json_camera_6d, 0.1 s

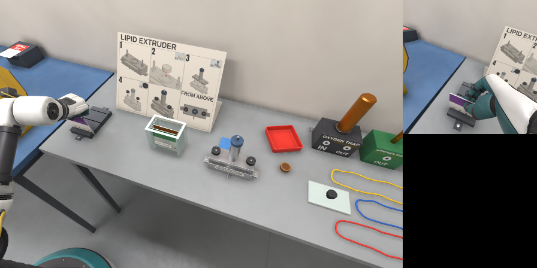R -454 -64 731, -36 42 83, 32 -79 53, 0, tips 15 40 124, 24 53 125, 6 52 125, -10 40 62, -21 40 56. Base. Camera 637, 2 -63 -78
{"arm": {"position": [-0.454, -0.064, 0.731], "rotation": [-0.879, -0.454, -0.147, 0.316, -0.786, 0.532], "gripper": 0.000, "thumb": [0.015, 0.040, 0.124], "index": [0.024, 0.053, 0.125], "middle": [0.006, 0.052, 0.125], "ring": [-0.010, 0.040, 0.062], "little": [-0.021, 0.040, 0.056]}, "base": [0.000, 0.000, 0.000]}

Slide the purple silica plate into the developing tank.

{"arm": {"position": [-0.454, -0.064, 0.731], "rotation": [-0.879, -0.453, -0.146, 0.316, -0.786, 0.532], "gripper": 0.000, "thumb": [0.016, 0.049, 0.121], "index": [0.023, 0.047, 0.123], "middle": [0.005, 0.047, 0.122], "ring": [-0.010, 0.040, 0.059], "little": [-0.020, 0.040, 0.054]}, "base": [0.000, 0.000, 0.000]}
